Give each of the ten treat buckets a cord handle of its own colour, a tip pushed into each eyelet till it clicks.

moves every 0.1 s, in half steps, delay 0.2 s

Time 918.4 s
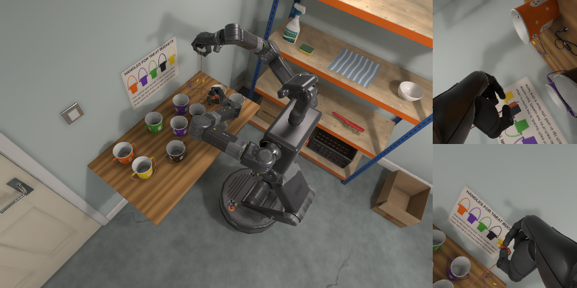C559 R494705504472595514415469543000t518535607i519554608m507545563r490543556l478542551e586711518 L507782505405518525474500403004t518467607i518439608m506457575r490460566l479461560e499741415

hold
hold
hold
hold
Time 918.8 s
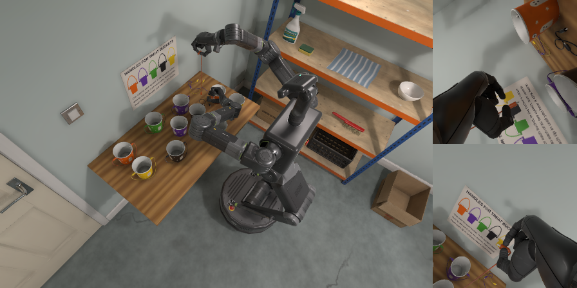C559 R494705504472595514415469543000t518535607i519554608m507545563r490543556l478542551e586711518 L507782505405518525474500403004t518467607i518439608m506457575r490460566l479461560e499741415

hold
hold
hold
hold
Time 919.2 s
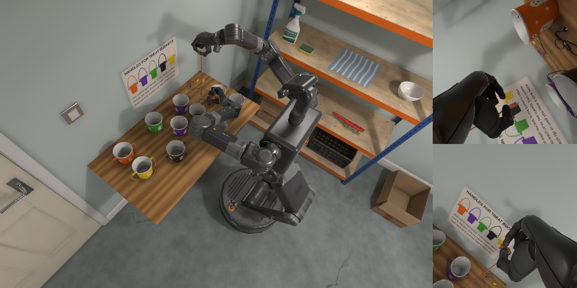C559 R494705504472595514415469543000t518535607i519554608m507545563r490543556l478542551e586711518 L507782505405518525474500403004t518467607i518439608m506457575r490460566l479461560e499741415

hold
hold
hold
hold
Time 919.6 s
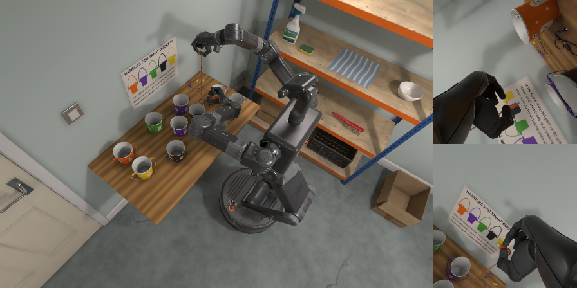C559 R494705504472595514415469543000t518535607i519554608m507545563r490543556l478542551e586711518 L507782505405518525474500403004t518467607i518439608m506457575r490460566l479461560e499741415

hold
hold
hold
hold
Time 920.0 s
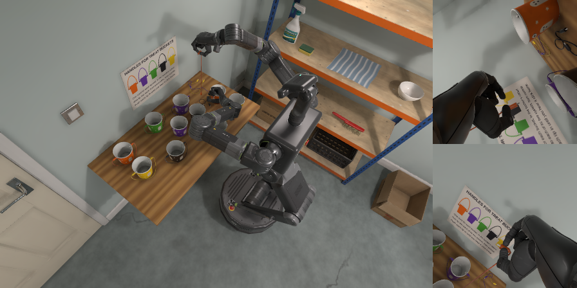C559 R494705504472595514415469543000t518535607i519554608m507545563r490543556l478542551e586711518 L507782505405518525474500403004t518467607i518439608m506457575r490460566l479461560e499741415

hold
hold
hold
hold
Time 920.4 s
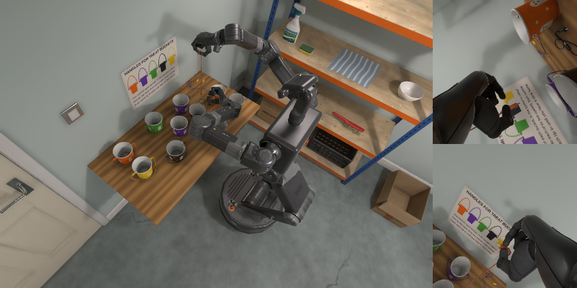C559 R494705504472595514415469543000t518535607i519554608m507545563r490543556l478542551e586711518 L507782505405518525474500403004t518467607i518439608m506457575r490460566l479461560e499741415

hold
hold
hold
hold
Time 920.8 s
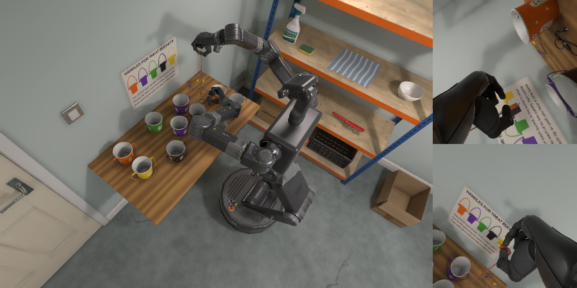C559 R494705504472595514415469543000t518535607i519554608m507545563r490543556l478542551e586711518 L507782505405518525474500403004t518467607i518439608m506457575r490460566l479461560e499741415

hold
hold
hold
hold
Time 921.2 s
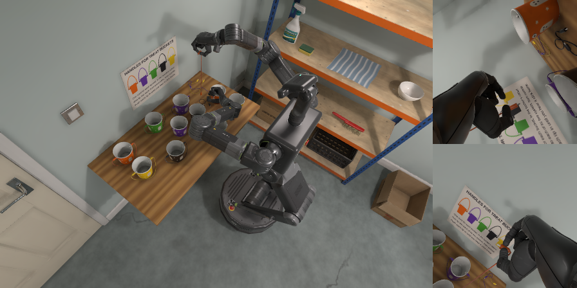C559 R494705504472595514415469543000t518535607i519554608m507545563r490543556l478542551e586711518 L507782505405518525474500403004t518467607i518439608m506457575r490460566l479461560e499741415

hold
hold
hold
hold
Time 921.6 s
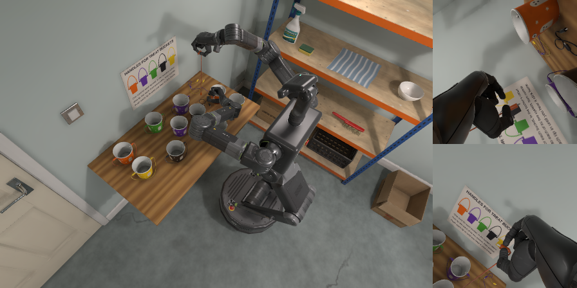C559 R494705504472595514415469543000t518535607i519554608m507545563r490543556l478542551e586711518 L507782505405518525474500403004t518467607i518439608m506457575r490460566l479461560e499741415

hold
hold
hold
hold
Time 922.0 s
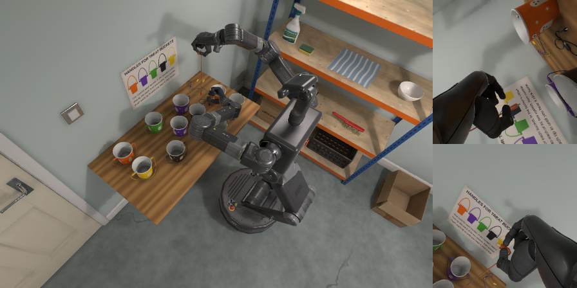C559 R494705504472595514415469543000t518535607i519554608m507545563r490543556l478542551e586711518 L507782505405518525474500403004t518467607i518439608m506457575r490460566l479461560e499741415

hold
hold
hold
hold
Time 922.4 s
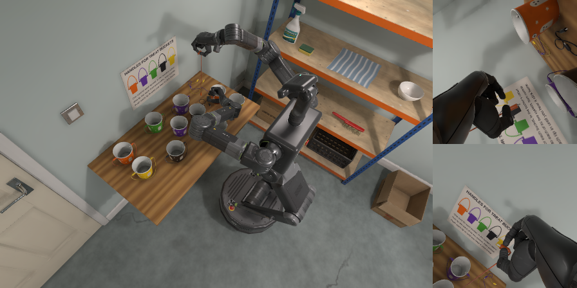C559 R494705504472595514415469543000t518535607i519554608m507545563r490543556l478542551e586711518 L507782505405518525474500403004t518467607i518439608m506457575r490460566l479461560e499741415

hold
hold
hold
hold
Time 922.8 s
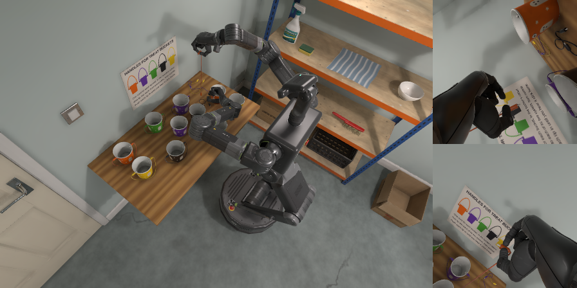C559 R494705504472595514415469543000t518535607i519554608m507545563r490543556l478542551e586711518 L507782505405518525474500403004t518467607i518439608m506457575r490460566l479461560e499741415

hold
hold
hold
hold
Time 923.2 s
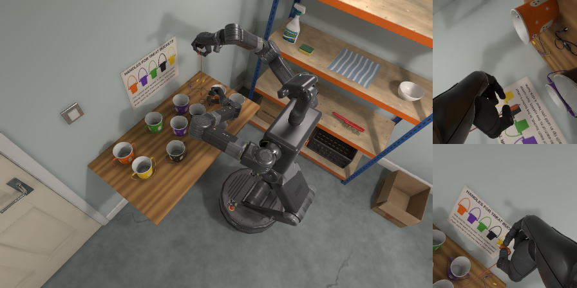C559 R494705504472595514415469543000t518535607i519554608m507545563r490543556l478542551e586711518 L507782505405518525474500403004t518467607i518439608m506457575r490460566l479461560e499741415

hold
hold
hold
hold
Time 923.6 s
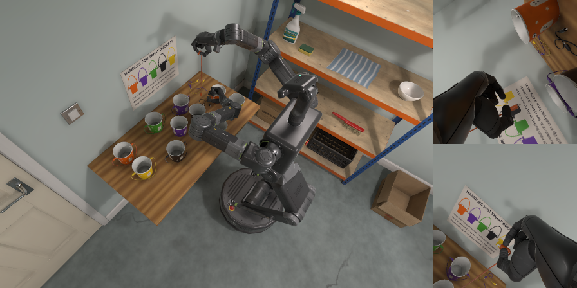C559 R494705504472595514415469543000t518535607i519554608m507545563r490543556l478542551e586711518 L507782505405518525474500403004t518467607i518439608m506457575r490460566l479461560e499741415

hold
hold
hold
hold
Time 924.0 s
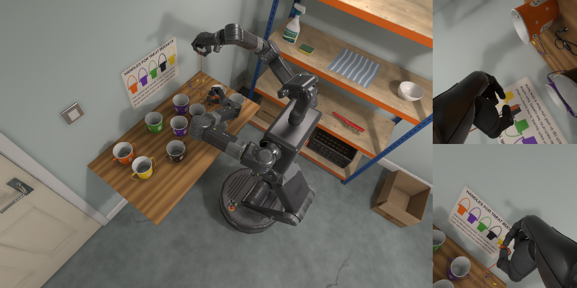C559 R494705504472595514415469543000t518535607i519554608m507545563r490543556l478542551e586711518 L507782505405518525474500403004t518467607i518439608m506457575r490460566l479461560e499741415

hold
hold
L500496500
L496496500
